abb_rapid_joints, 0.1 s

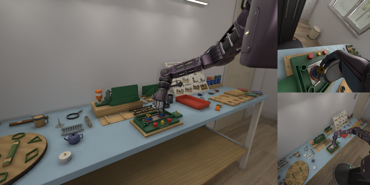R joints 30 60 -52 79 106 -66 -94, 397 -288 59, 0 0 -100, -5 100 0, 20, tips 13 22 105, 20 55 105, 5 54 106, -8 34 56, -18 33 50. Torso joints 753. Base. Camera 144 316 355, 52 -80 -29, -84 -55 -1
MoveAbsJ [30.4,59.7,-52.2,79.3,106.2,-66.5,-94.1], vmax, fine, tool0;
g_MoveTo 19.9;
Set_thumb [13.2,22.2,105.1];
Set_index [20.0,55.2,105.3];
Set_middle [4.9,54.3,105.6];
Set_ring [-8.3,33.7,55.6];
Set_little [-18.0,33.1,50.0];
Set_torso [752.6];
Set_base [0.0,0.0,0.0];

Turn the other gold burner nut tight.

MoveAbsJ [28.6,60.8,-51.5,81.2,106.5,-62.6,-90.0], vmax, fine, tool0;
g_MoveTo 2.6;
Set_thumb [14.2,42.2,98.0];
Set_index [19.0,47.2,102.3];
Set_middle [4.9,46.3,101.6];
Set_ring [-8.3,33.7,53.6];
Set_little [-18.0,33.1,48.0];
